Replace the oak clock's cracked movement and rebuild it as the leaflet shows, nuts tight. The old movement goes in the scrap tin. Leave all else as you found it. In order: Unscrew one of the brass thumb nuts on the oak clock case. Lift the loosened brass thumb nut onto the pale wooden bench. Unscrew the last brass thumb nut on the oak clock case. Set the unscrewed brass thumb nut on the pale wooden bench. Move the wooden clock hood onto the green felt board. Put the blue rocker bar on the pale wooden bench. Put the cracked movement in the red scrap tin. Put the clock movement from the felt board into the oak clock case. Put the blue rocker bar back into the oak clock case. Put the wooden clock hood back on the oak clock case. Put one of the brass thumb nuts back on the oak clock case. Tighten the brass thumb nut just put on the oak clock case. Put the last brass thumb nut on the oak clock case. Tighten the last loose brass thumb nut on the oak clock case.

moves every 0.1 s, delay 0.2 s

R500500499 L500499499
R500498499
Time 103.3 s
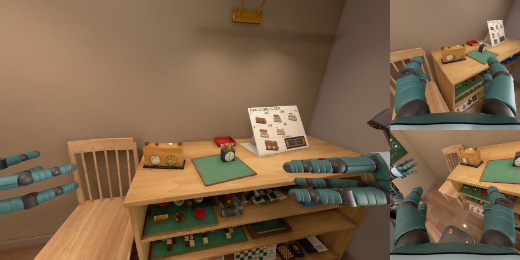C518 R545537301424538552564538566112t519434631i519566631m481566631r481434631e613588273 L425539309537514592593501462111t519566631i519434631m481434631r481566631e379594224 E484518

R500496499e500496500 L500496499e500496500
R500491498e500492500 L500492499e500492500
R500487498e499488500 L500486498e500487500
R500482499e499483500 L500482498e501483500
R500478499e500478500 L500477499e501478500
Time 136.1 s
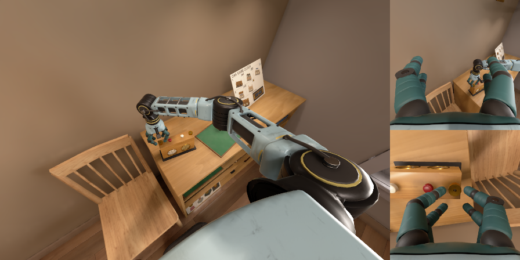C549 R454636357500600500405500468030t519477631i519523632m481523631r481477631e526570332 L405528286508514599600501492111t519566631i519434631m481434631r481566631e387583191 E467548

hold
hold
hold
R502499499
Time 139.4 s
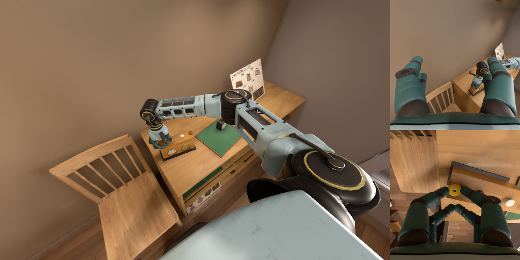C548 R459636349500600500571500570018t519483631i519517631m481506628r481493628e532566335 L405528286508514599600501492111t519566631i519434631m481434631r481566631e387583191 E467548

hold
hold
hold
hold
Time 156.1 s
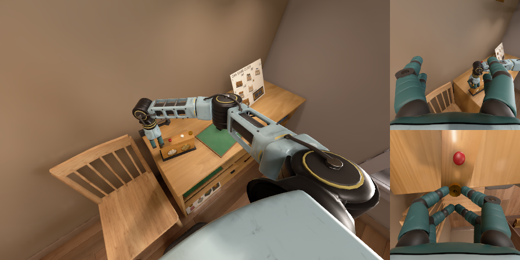C549 R451636350500600500559500420018t519483631i519517631m481506627r481493627e525568332 L405528286508514599600501492111t519566631i519434631m481434631r481566631e387584191 E467548

R512499496500433500500
R513499498500433500500
R513499500500432499500
R512499503500432499500
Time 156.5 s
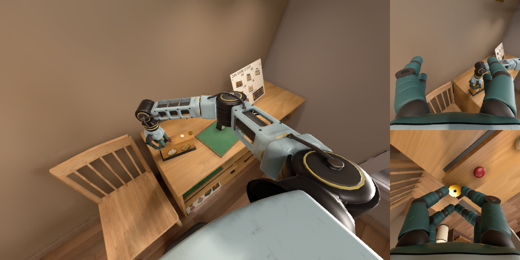C549 R455636348500600500599500487018t519483631i519517631m481506627r481493627e528567334 L405528286508514599600501492111t519566631i519434631m481434631r481566631e387584191 E467548

R511499505500432499500
R510499507500432500500
R509499508500436500500
R506499506500455500500
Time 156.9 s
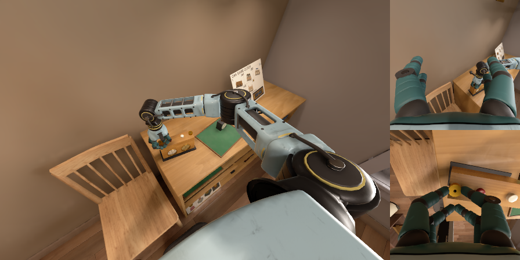C549 R458636349501600500577499564018t519483631i519517631m481506627r481493627e531566335 L405528286508514599600501492111t519566631i519434631m481434631r481566631e387584191 E467548

R504499503500477500500
hold
hold
R502499500500500500500
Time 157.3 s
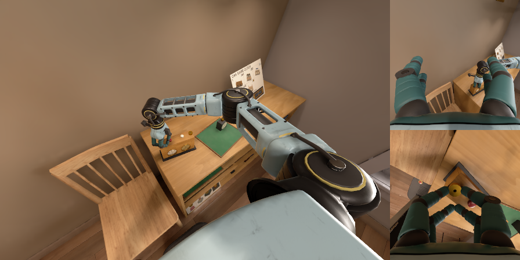C549 R460636351500600500537500593018t519483631i519517631m481506627r481493627e533565335 L405528286508514599600501492111t519566631i519434631m481434631r481566631e387584191 E467548

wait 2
R501499499500502500500t500508497i500489496m500499499r500502499
R501499499500507500500t500503499i500496499m500499500r500501500
R500498496500525500500t500499500i500501500m500501500r500499500
R497499494500546501500t500497500i500503500m500503500r500497500
R495499492500560501500t500495500i500505500m500505500r500494500
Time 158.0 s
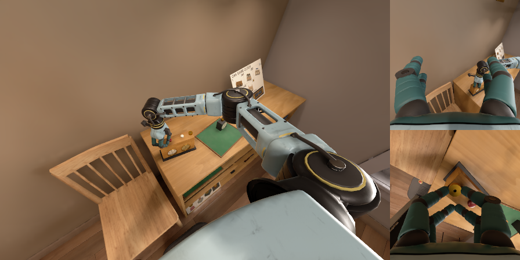C549 R460636351501600500539500592019t519483631i519518631m481506627r481493627e533565335 L405528286508514599600501492111t519566631i519434631m481434631r481566631e387584191 E467548

R492499493500566500500t500494500i500507500m500511502r500490502
R491499494500567500500i500504500m500512503r500489503
R490499496500568500500t500499500i500501500m500511503r500490503
R491500498500568500500
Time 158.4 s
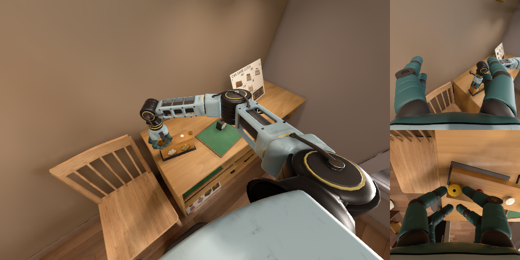C549 R458636349500600500585500552028t519478631i519522631m481511628r481488628e531566335 L405528286508514599600501492111t519566631i519434631m481434631r481566631e387584191 E467548

R491499500500564500500m500504501r500496501e488500497
R494499501500545500500m500503501
hold
hold
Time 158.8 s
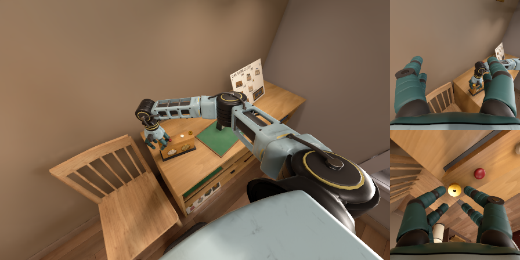C549 R454636348500600499597499475031t519476631i519523631m481521631r481478631e528567334 L405528286508514599600501492111t519566631i519434631m481434631r481566631e387584191 E467548

R502500500
R502500500501500500500
hold
hold
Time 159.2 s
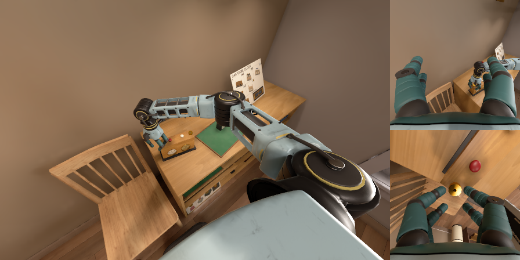C549 R453635348500600499590499456030t519476631i519523631m481523631r481478631e527566333 L405528286508514599600501492111t519566631i519434631m481434631r481566631e387583191 E467548

R501500500t500506500i500494500m500495500r500504500
R501501500
R501501500500499501500t500506500i500494500m500494500r500504500
R502500499500498501500t500506500i500494500m500494500r500504501
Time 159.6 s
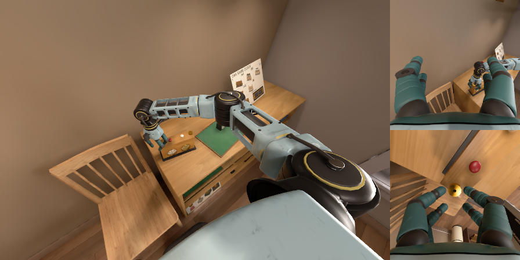C549 R453635348501600500590500456029t519477631i519522631m481522631r481478631e527566333 L405528286508514599600501492111t519566631i519434631m481434631r481566631e387583191 E467548

R502500499500497500500t500501500i500499500r500504501
R502500499500493500500t500502499i500497499m500499500r500501500
R505500498500478500500t500506498i500492497m500495498r500505498
R508500498500461500500t500509497i500487495m500491496r500509496
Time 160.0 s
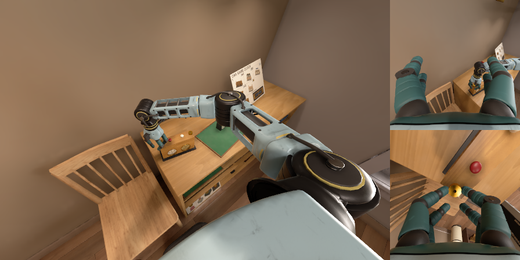C548 R453636348500600500591500458020t519482632i519518632m481516631r481483631e527567334 L405528286508514599600501492111t519566631i519434631m481434631r481566631e387583191 E467548

R510500498500449500500t500510496i500484494m500488495r500511495
R511500500500444500500m500491496
R511499501500443500500
R510499503500442500500i500486495m500498499r500502499
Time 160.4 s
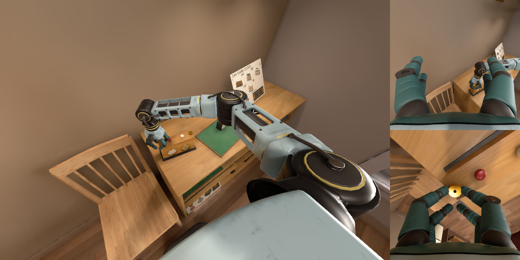C549 R455636348500600500600500494018t519483631i519517631m481509628r481490629e529566334 L405528286508514599600501492111t519566631i519434631m481434631r481566631e387583191 E467548

R509499504500442500500
R508500506500445499500
R506500504500462499500
R504500502500480500500
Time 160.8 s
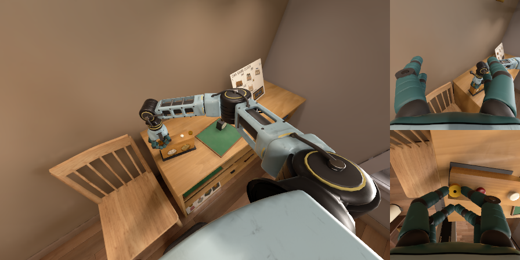C549 R458636349500600500581500559018t519483631i519517631m481506627r481492627e532565335 L405528286508514599600501492111t519566631i519434631m481434631r481566631e387583191 E467548

hold
hold
hold
hold
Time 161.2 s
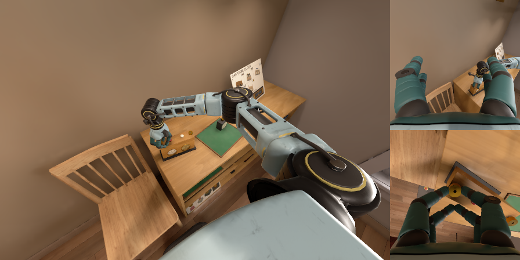C548 R459636350500600500556500583018t519483631i519517631m481506627r481492627e533565335 L405528286508514599600501492111t519566631i519434631m481434631r481566631e387583191 E467548

hold
R501498500
R501496500
R502495500
R502494499
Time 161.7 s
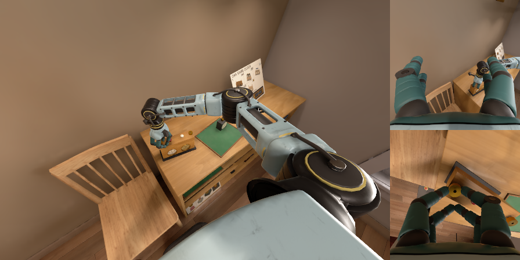C549 R459636350500600500556500583018t519483631i519517631m481506627r481492627e533565335 L405528286508514599600501492111t519566631i519434631m481434631r481566631e387583191 E467548

R502493499
R501493500
R501494500
hold
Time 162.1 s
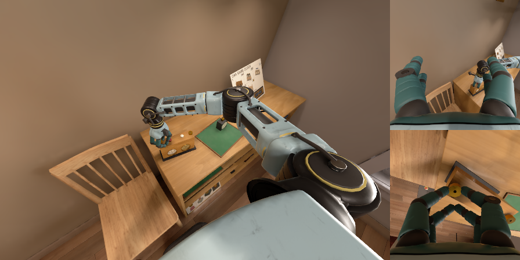C549 R459634350500600500556500583018t519483631i519517631m481506627r481492627e533564335 L405528286508514599600501492111t519566631i519434631m481434631r481566631e387583191 E467548

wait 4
R501500499
R501501499
hold
hold
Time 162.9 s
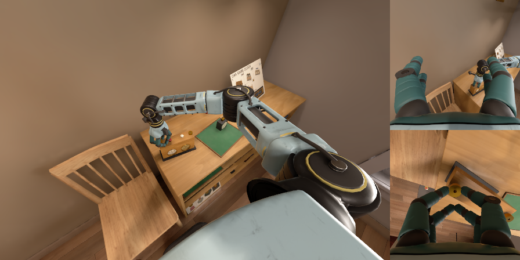C549 R459633350500600500556500583018t519483631i519517631m481506627r481492627e533564336 L405528286508514599600501492111t519566631i519434631m481434631r481566631e387583191 E467548

hold
R504489497505500505500
R507482492509503511500
R511486485512515517500
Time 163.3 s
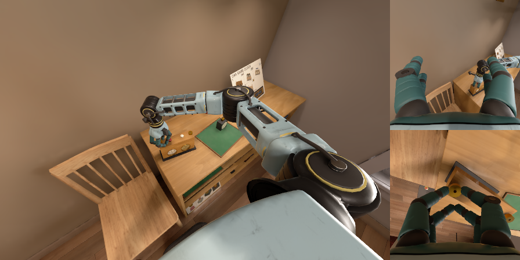C549 R459633350500600500556500583018t519483631i519517631m481506627r481492627e533564335 L405528286508514599600501492111t519566631i519434631m481434631r481566631e387583191 E467548

R514499478510530521500
R516514471506542523500
R516523467501548524500
R516527466495550523500
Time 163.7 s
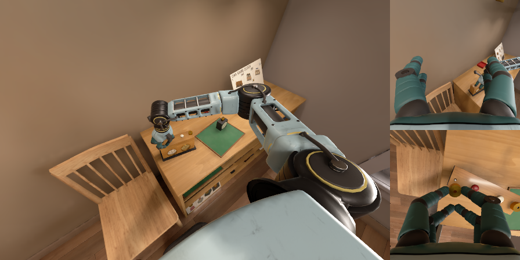C548 R462630345483597516573502569018t519483631i519517631m481506627r481492627e545562337 L405528286508514599600501492111t519566631i519434631m481434631r481566631e386583191 E467548

R516527467491550521500
R515525469486550516500
R515524471483550512500
R514524474479550506500e499521492
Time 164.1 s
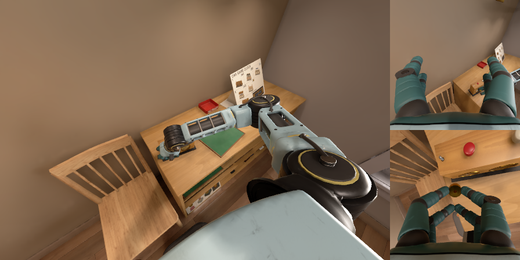C549 R467639334470592526595526516018t519483631i519517631m481506627r481492627e555571335 L405528286508514599600501492111t519566631i519434631m481434631r481566631e386583191 E467548

R513523476478551501500
R513523478477552496500
R513523480477552492500
R511523483479548489500
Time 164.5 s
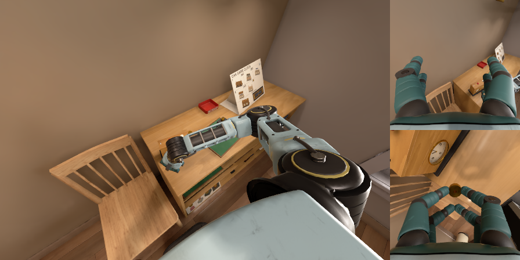C548 R471647325478596520583529453018t519483631i519517631m481506627r481492627e557579332 L405528286508514599600501492111t519566631i519434631m481434631r481566631e386583191 E467548

R509524487482542488500
R507528491488528490500
R505530494
R504525497
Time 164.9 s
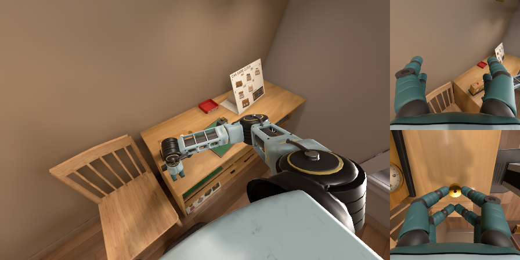C548 R476656319497600503546504411018t519483631i519517631m481506627r481492627e552586329 L405528286508514599600501492111t519566631i519434631m481434631r481566631e387583191 E467548

R502517498
R502509499
hold
hold
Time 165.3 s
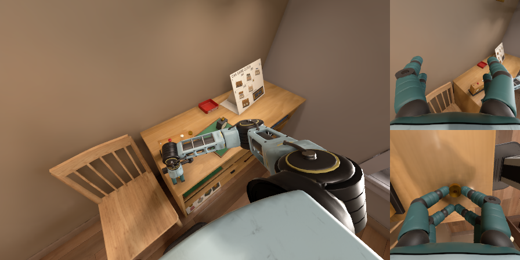C548 R476664318500600500540499408018t519483631i519517631m481506627r481492627e550590327 L405528286508514599600501492111t519566631i519434631m481434631r481566631e387583191 E467548

Ri501485494
hold
Rt500507498i501489496
Rt500502500i500496499m500499500r500501500
R501499500t500499500i500501500m500501500r500499500
R501497500t500497500i500503500m500503500r500497500
